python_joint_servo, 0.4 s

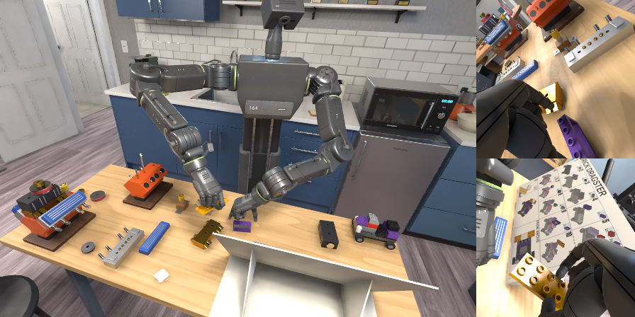R joints 99 51 -117 98 93 -32 0, 560 -181 1040, 0 0 -100, 70 71 0, 17, tips 14 19 91, 14 58 92, 5 38 53, -9 35 47, -18 35 43. L joints 48 10 -67 76 71 -62 -43, 472 -89 911, 0 0 -100, 5 100 0, 54, tips 13 6 104, 12 -84 105, 5 -37 62, -9 -34 55, -18 -33 50. Torso joints 840. Base. Camera 1072 -106 1508, -86 -1 -51, -4 100 4
right.servo_j([1.728, 0.884, -2.044, 1.707, 1.628, -0.563, -0.005])
right.gripper.move(0.017)
right.move_thumb(0.014, 0.019, 0.091)
right.move_index(0.014, 0.058, 0.092)
right.move_middle(0.005, 0.038, 0.053)
right.move_ring(-0.009, 0.035, 0.047)
right.move_little(-0.018, 0.035, 0.043)
left.servo_j([0.841, 0.178, -1.162, 1.321, 1.238, -1.084, -0.742])
left.gripper.move(0.054)
left.move_thumb(0.013, 0.006, 0.104)
left.move_index(0.012, -0.084, 0.105)
left.move_middle(0.005, -0.037, 0.062)
left.move_ring(-0.009, -0.034, 0.055)
left.move_little(-0.018, -0.033, 0.050)
torso.move(0.840)
base.move(0.000, 0.000, 0.000)

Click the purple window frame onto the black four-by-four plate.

right.gripper.move(0.001)
right.move_thumb(0.014, 0.025, 0.088)
right.move_index(0.015, 0.051, 0.089)
left.servo_j([0.821, 0.165, -1.166, 1.267, 1.240, -1.056, -0.789])
left.gripper.move(0.045)
left.move_thumb(0.013, -0.001, 0.104)
left.move_index(0.012, -0.080, 0.105)
